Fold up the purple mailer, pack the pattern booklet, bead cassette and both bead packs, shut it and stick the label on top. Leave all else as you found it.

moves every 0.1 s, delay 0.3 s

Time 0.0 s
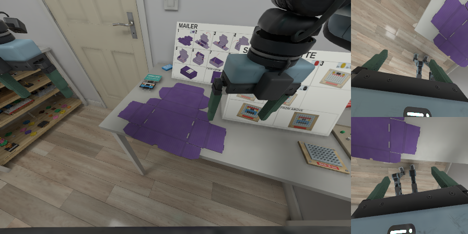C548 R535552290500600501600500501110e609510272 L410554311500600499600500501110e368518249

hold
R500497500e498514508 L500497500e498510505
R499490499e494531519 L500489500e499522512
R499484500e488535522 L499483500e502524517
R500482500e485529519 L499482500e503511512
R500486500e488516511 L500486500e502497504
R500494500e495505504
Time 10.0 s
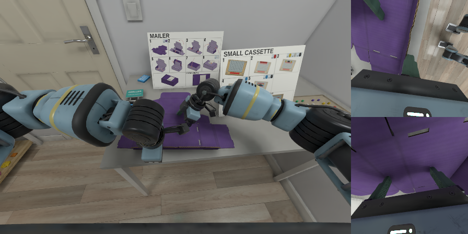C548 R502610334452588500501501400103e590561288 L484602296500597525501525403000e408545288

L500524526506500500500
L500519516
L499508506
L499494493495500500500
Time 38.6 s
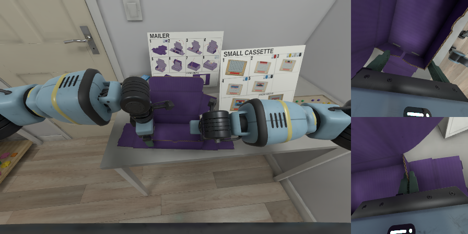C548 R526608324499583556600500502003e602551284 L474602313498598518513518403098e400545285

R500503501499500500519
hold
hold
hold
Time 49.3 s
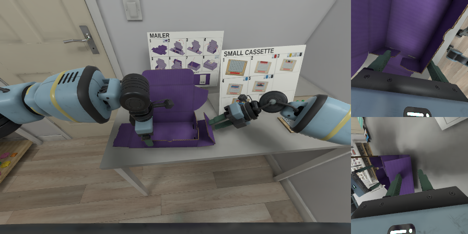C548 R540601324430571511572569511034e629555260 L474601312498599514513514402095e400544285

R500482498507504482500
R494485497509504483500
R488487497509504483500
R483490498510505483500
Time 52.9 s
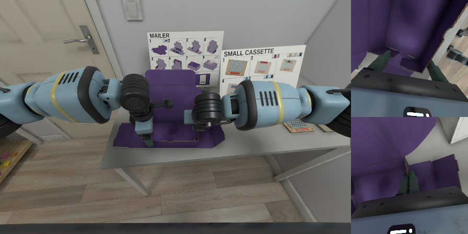C548 R521602328500587550600500501003e596543287 L474601312498599514513514402095e400544285

R500502500501500500500
R500507497506500500500
R500512494510500500500 L500500501500500500507
R500512494507499500500 L498495501
R500509497501499500505 L496491502500501500500
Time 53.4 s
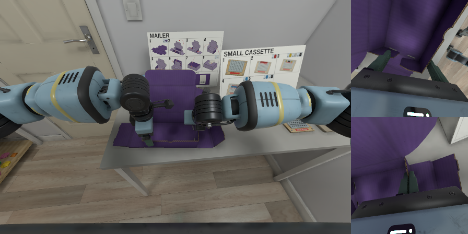C548 R521603328499584554600500501003e596543287 L474601312498599514513514402095e400544285

L490493505500502500500
L485498507500502500500
L489501505
L496501502499501500500
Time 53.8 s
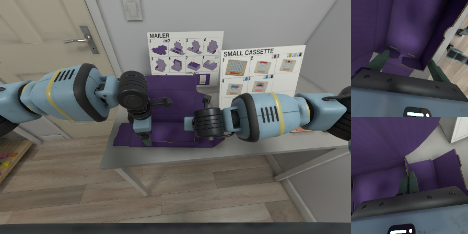C548 R521604327499580560600501501003e596545287 L472599313498599514511514402102e399543284

hold
hold
R500507499499500499504 L498505503
L497509505
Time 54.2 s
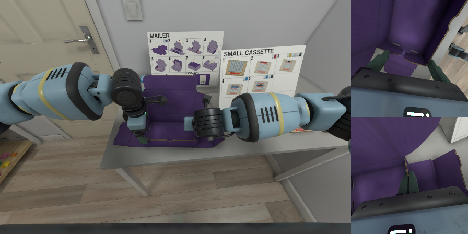C548 R521604327499580560600501501003e596545287 L469599314499599513510513401102e396543283

L497513504
L499514502501500500494
L499513503
L499512504498500500494
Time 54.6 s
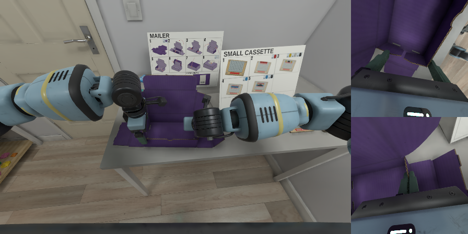C548 R521604327500580560600500500003e596545287 L468601316499599514510514401102e396545283

hold
R500506499498499500520
hold
R500499503500500500500 L501501502499500500503
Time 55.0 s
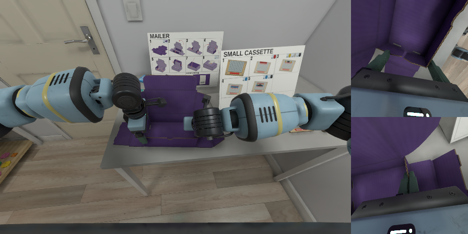C548 R521604327500580560600500500003e596545288 L468602317499599516510516402100e396545283

L500499499499500500500
hold
L500501499
hold
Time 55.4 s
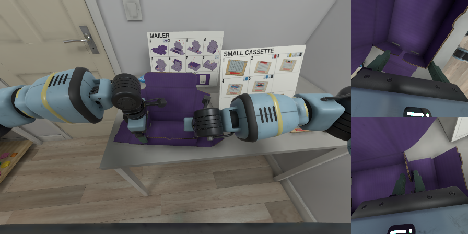C548 R521605327499581559600500501023e596545287 L468601317499598518510518402098e396545282

R500501500500500500496
hold
R500500500500500500496
R500500500500500500496
hold
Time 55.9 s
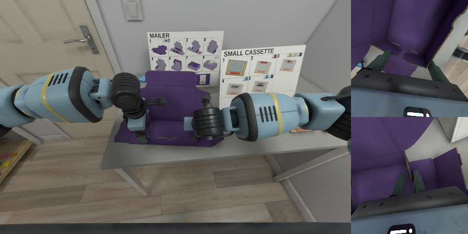C548 R521605327499581559600500501019e596545287 L468601317499599517510517402098e396545282

R500500500500500500496
hold
R500500500500500500497
hold
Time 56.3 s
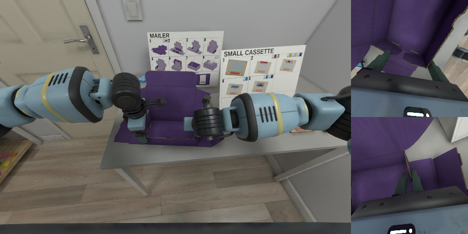C548 R521605327499581559600500501011e596545287 L468601317499599517510517402098e396545282

R500500500500500500497
hold
hold
hold
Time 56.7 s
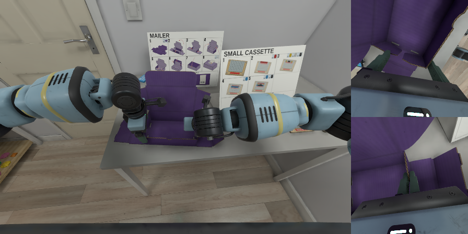C548 R521605327499581559600500501003e596545287 L468601316499599517510517402098e396545282

hold
R499501500500500500505
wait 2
R500504499
R500507497
R500508497 L500499503498501500500
L500496506496503500500
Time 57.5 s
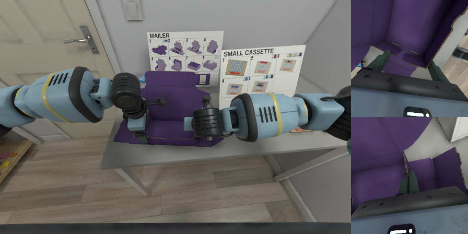C548 R521605327500581559600500500003e596546287 L468602316499599517510517402098e396545282

L500496506
hold
L500505500
L500511499
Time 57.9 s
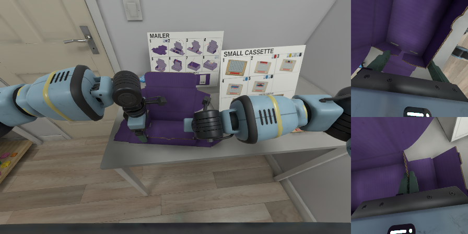C548 R521605326499580560600500500003e596546287 L468601318499599513507513401098e396544283

L499510499
L499508499
hold
hold
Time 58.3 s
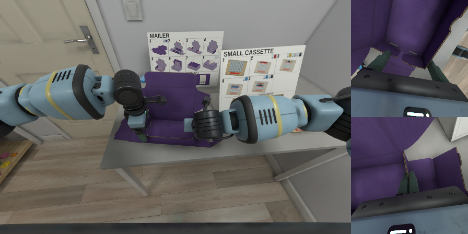C548 R521606326500580560600500500003e596546287 L468602318499599515507515401098e396545283

L499501499
L499497500497500500509
L498496503497501500500
L497498506498503500500
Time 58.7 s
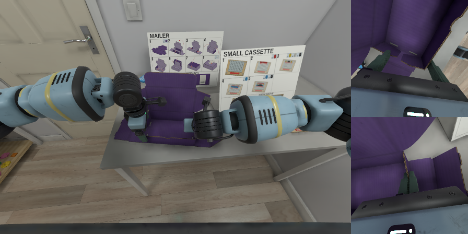C548 R521606326499580560600500501003e596546287 L468602318499599516507516402098e396545283

L498505504
L499511501500500500496
L500510502
L499509504498500500496
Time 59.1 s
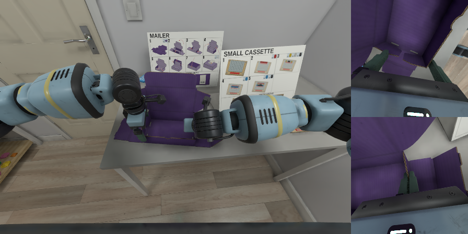C548 R521606326499581559600500501003e596546287 L467601319500599513505513401107e396545283

hold
L499509503498500500496
hold
hold
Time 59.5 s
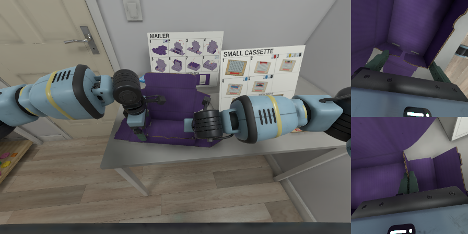C548 R521606326499580559600500501003e596546288 L467602320500599515504515401103e396546283

hold
L499509502498499500505
hold
hold
hold
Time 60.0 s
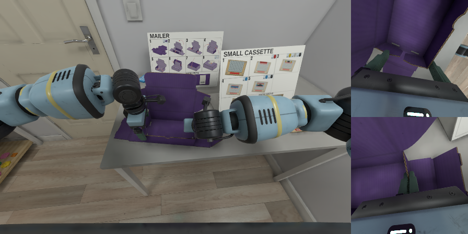C548 R521606326499580559600500501003e596546288 L467602320500599514504514401102e396546283

hold
R499503500500500500519
R498501500
hold
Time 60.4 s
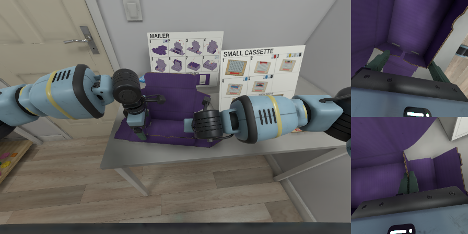C548 R521606326499580559600500501003e596546288 L467602320500599514504514401101e396546283

R500497500
R500485491
R501472482499500500522
R507468480496500502500
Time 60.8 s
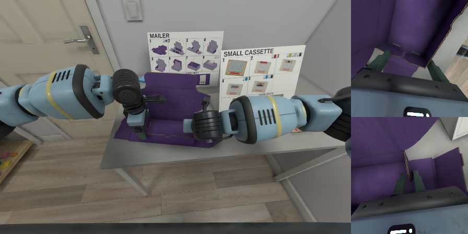C548 R520606326499580559600500501022e596546288 L467602321500599515505515401098e396546283

R516471486492501505500
R528478495486501508500
R538486503481500511500
R545494506481499513500
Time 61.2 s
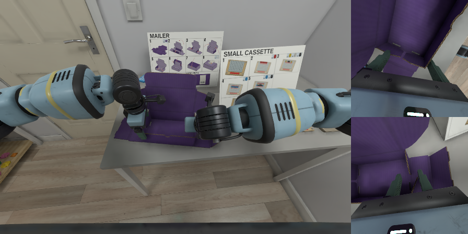C548 R523594318497583556600503501044e602539284 L467602321500599516505515401098e396546283

R547501506484498514500
R548509505486497514500
R546515505487497513500
R531526505489498510500e515512480
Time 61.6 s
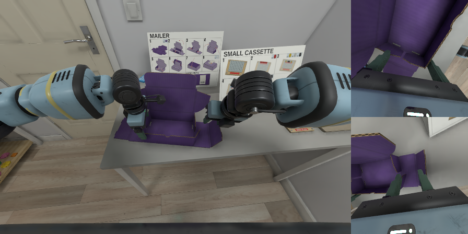C548 R539589319482592534598519499044e623540269 L467602321500599516505516401098e396546283

R512535505490499507500e502512497
R495536505493499505500e494513507
R485531505495500503500
R479519505498500502500
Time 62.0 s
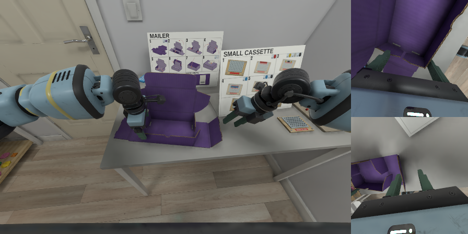C548 R555598321464592516593536498044e630546260 L467602321500599516505516401098e396546283

R477510504500500503500
R478505504500499508500
R477506504500499514500
R479502505501499517500
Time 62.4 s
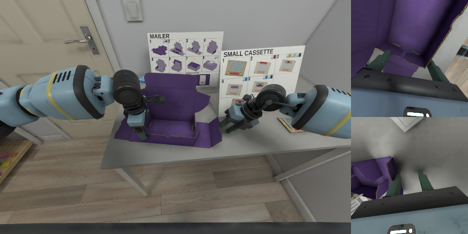C548 R549607323459591511591542496043e626551265 L467602321500599516505516401098e396546283

R480498504502499520500
R481498503502498521500
R484498504502499519500
R489500503501499512500
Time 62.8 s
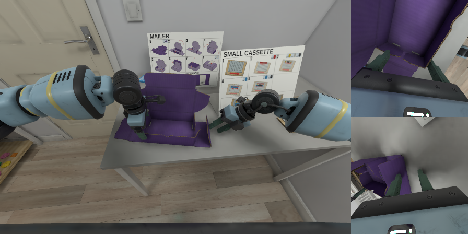C548 R541607324443582510582557498043e626555264 L467602321500599516505516401099e396546283

hold
hold
hold
L499509497497500500507
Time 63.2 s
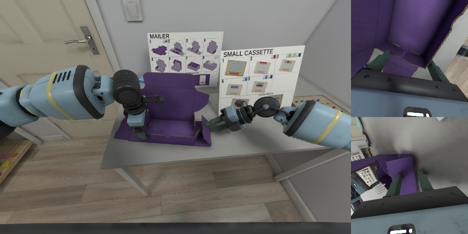C548 R536606325424565510565576501043e627562261 L467602321500599516505516401098e396546283

L499509496
L499509497
R497502501
R493502503
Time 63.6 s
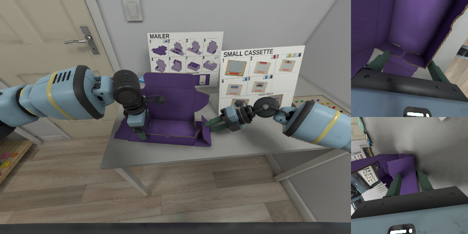C548 R536606325424564510565576501043e627562261 L467602320500599516505516401106e395546283

R488502504e495500507
R490502503e496498506 L499508498
R494501502
R495497502501500502500
